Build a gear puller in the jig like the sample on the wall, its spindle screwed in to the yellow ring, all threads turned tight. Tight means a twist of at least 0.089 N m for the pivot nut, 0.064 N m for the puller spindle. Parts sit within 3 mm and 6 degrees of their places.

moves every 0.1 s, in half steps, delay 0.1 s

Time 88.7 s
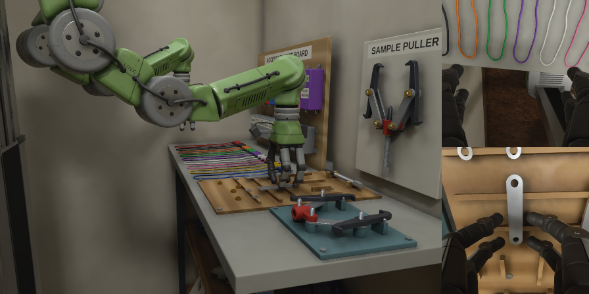C510 R539559450500600500477500597029t518477646i518523646m482523647r482477647e472509415 L467536551500600500530500405126t518574647i518426647m482426647r482574647e414496499

R498508498
hold
hold
hold
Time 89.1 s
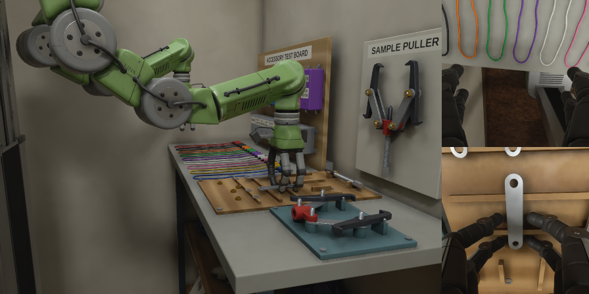C510 R539561450500600500477500597029t518477646i518523646m482523647r482477647e471509414 L467536551500600500530500405126t518574647i518426647m482426647r482574647e414496499

Rt500505500i500495500m500494500r500505500
hold
Rt500505500i500495500m500494500r500505500
Rt500505500i500495500m500494500r500505500
Rt500505500i500495500m500494500r500505500
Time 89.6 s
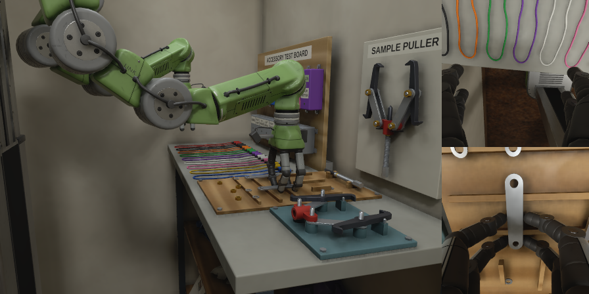C510 R539561450500600500477500597019t518483646i518518646m482517647r482482647e471509414 L467536551500600500530500405126t518574647i518426647m482426647r482574647e414496499

Rt500501500i500499500m500497499r500502499
Rt500504498i500493497m500493496r500507497
Rt500507496i500488495m500488494r500512495
Rt500509496i500487494m500486494r500514494
